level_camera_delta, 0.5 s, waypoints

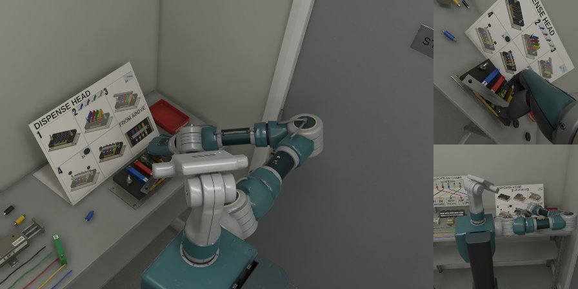R -42 1222 1043, 3 99 17, -90 -4 43, 28, tips 15 17 125, 16 75 125, 6 43 74, -10 40 66, -21 39 59. Base. Camera 1331, 9 73 68, 99 -12 0

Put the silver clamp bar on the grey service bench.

R500501500500500500496t499503500i499499500m500500501r500501500l500500500 B500500500
